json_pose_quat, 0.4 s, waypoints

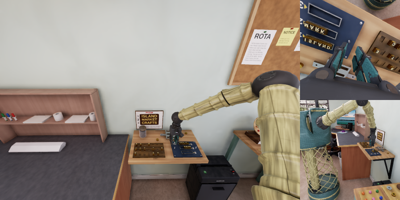R 684 -378 75, 1 3 -100, 15 99 3, 27. Base. Camera 139 -26 728, 88 -24 -41, -26 -96 0
{"arm": {"position": [0.684, -0.378, 0.075], "rotation": [0.002, 0.076, 0.997, 0.014], "gripper": 0.027}, "base": [0.000, 0.000, 0.000]}

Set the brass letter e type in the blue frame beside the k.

{"arm": {"position": [0.685, -0.352, 0.076], "rotation": [0.013, 0.416, 0.906, -0.075]}}
